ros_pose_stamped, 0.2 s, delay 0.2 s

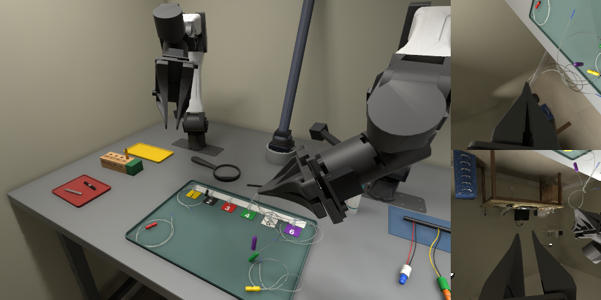R 393 -109 240, 74 52 -44, -63 76 -16, 18. L 446 110 192, 40 -76 -52, -4 55 -83, 0. Camera 751 217 422, -77 -44 -46, -49 87 -1
right_pose: {position: {x: 0.3929, y: -0.1086, z: 0.2397}, orientation: {x: -0.326, y: 0.782, z: 0.116, w: 0.519}}
right_gripper: {position: 0.0177}
left_pose: {position: {x: 0.4458, y: 0.1097, z: 0.1919}, orientation: {x: -0.115, y: 0.864, z: -0.460, w: 0.171}}
left_gripper: {position: 0.0000}

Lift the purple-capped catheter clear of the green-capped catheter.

right_pose: {position: {x: 0.3929, y: -0.1086, z: 0.2397}, orientation: {x: -0.326, y: 0.781, z: 0.115, w: 0.519}}
left_pose: {position: {x: 0.4458, y: 0.1097, z: 0.1921}, orientation: {x: -0.116, y: 0.863, z: -0.460, w: 0.171}}
